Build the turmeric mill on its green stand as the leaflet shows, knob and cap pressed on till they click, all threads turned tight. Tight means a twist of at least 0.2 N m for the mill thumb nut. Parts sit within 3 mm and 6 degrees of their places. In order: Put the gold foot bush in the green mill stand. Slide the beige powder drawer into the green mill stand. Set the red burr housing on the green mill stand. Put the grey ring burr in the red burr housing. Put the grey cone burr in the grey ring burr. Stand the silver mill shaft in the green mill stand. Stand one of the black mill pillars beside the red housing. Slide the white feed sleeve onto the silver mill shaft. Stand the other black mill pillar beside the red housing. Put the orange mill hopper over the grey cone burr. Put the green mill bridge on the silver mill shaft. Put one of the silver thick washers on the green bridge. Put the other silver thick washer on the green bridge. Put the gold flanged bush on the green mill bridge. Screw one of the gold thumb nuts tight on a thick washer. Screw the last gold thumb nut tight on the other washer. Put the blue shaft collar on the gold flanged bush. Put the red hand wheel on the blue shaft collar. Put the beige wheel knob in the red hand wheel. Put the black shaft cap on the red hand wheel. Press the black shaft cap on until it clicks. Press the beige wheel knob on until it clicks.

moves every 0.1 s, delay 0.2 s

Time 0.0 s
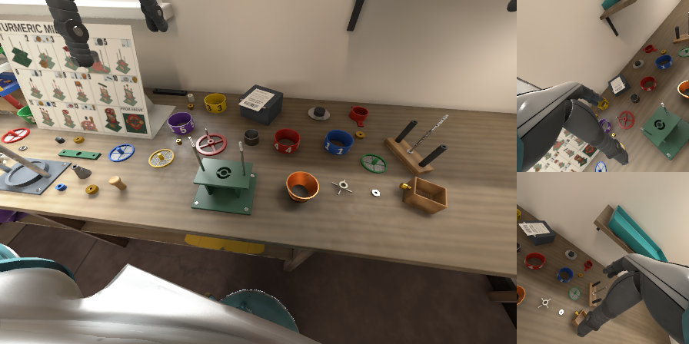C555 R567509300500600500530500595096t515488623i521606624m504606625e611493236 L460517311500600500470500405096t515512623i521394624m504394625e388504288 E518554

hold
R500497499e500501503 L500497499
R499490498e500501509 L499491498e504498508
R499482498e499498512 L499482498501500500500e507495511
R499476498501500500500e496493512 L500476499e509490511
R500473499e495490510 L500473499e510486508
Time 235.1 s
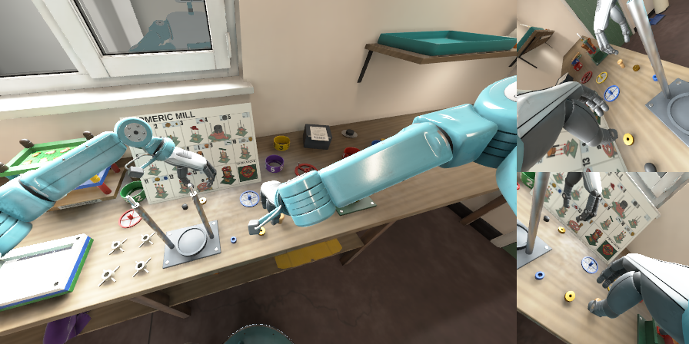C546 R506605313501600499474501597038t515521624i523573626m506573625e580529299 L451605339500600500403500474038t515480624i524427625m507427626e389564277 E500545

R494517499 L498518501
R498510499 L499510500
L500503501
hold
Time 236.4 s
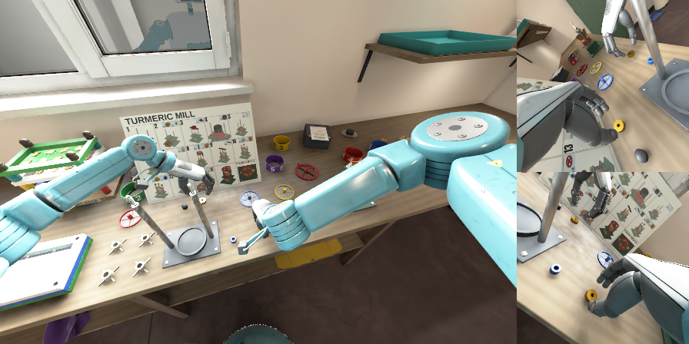C546 R501622312501600500473500596038t515521624i523573626m506573625e573541302 L448616341500600500404500474038t515480624i524427625m507427626e389568276 E500545

R500507500e498503500
hold
hold
Rt500503500i500497500m500497500
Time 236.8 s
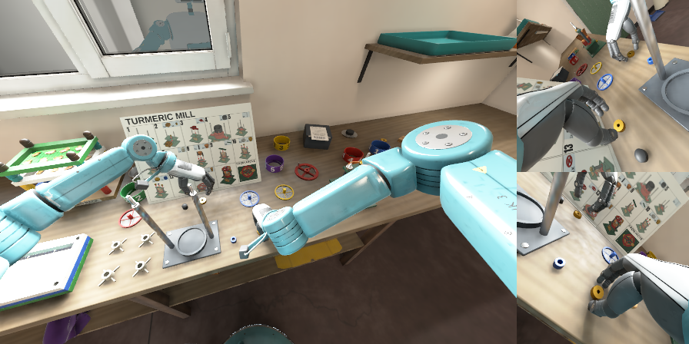C546 R502627312501600500473500596038t515521624i523573626m506573625e572545302 L448616341500600500404500474038t515480624i524427625m507427626e390568276 E500545

Rt500505500i500495500m500495500
Ri500495500
Rt500504500i500494500m500495500
Rt500504500i500494500m500495500
Rt500504500i500494500m500495500
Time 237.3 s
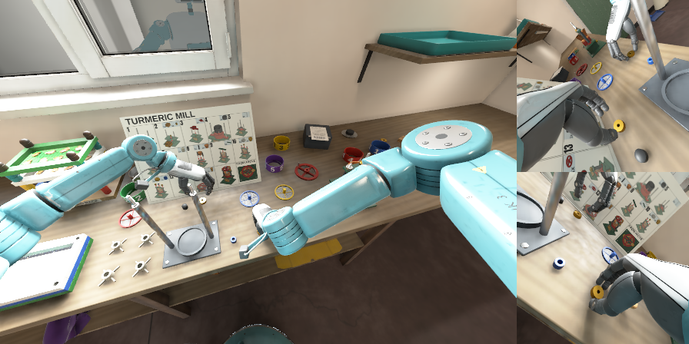C546 R502627312500600500473500596028t515525624i523567626m506568625e572545302 L448616341500600500404500474038t515480624i524427625m507427626e390568276 E500545

Rt500504500i500494500m500495500
Rt500499500i500499500m500495500
Rm500495500
Rt500502499i500497499m500500499
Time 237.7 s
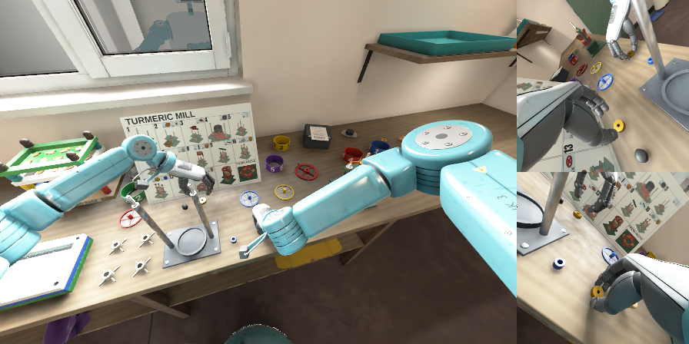C546 R502627312500600500473500596021t515527625i524563626m506563625e572545302 L448616341500600500404500474038t515480624i524427625m507427626e390568276 E500545

Rt500508499i500495499m500499499
Rt500510498i500494499
Rt501507499i500496499
Rt501507499i499496499m500498499
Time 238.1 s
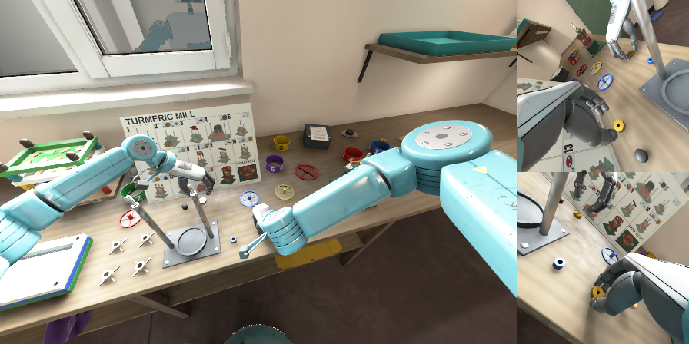C546 R502627312500600500473500596019t515528624i524562626m506562625e572545302 L448616341500600500404500474038t515480624i524427625m507427626e390568276 E500545

Ri499495499m500497499
Rt502508498
Ri499495498
hold
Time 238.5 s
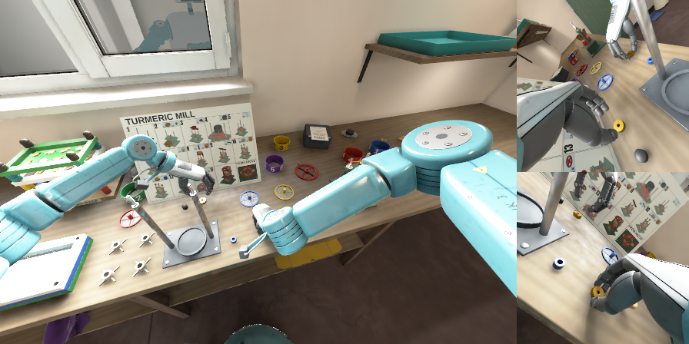C546 R502627312500600500473500596019t514528625i524561626m506562625e572545302 L448616341500600500404500474038t515480624i524427625m507427626e390568276 E500545

L500504500
L500511499
Ri499494499 L500518499
Rt501508498 L501520500
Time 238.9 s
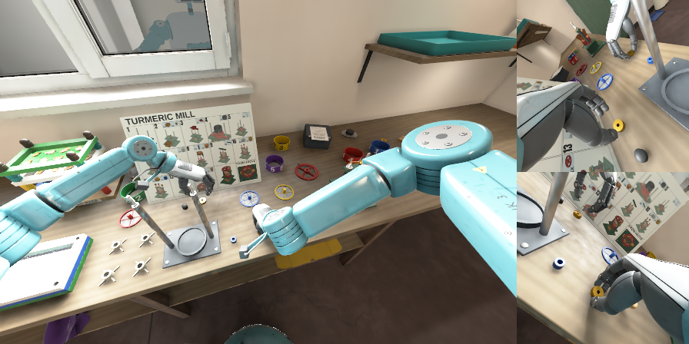C546 R502627312500600500473500596019t515528624i524562625m506562625e572545302 L448618341500600500404500474038t515480624i524427625m507427626e390569276 E500545

Rm500497499 L501518500
Rt502509498i498494498 L500515500
L500509500
L500504500
